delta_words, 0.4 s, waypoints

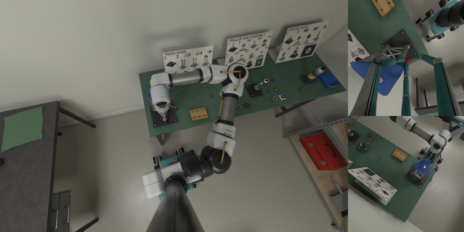R -71 797 333, -3 99 16, -75 8 -66, 14, tips 0 -9 200, 18 10 199, -8 5 201. Base. Camera 1866, 0 93 36, 100 0 0

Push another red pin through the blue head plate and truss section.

R left 2 down 1 away 6 tipnear 8 ccw 1 tipright 2 open 5t500497500i502500500m497501500 B500500500
